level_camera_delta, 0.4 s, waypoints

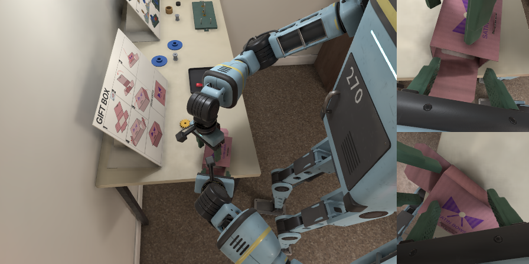R 42 739 413, 12 99 -12, -65 17 74, 72. L 64 766 341, 12 71 69, 99 -2 -15, 67. Base. Camera 1574, 1 83 55, 100 -1 0

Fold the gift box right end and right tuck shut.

R507478542503526510500 L492493470486452490500 B500500500
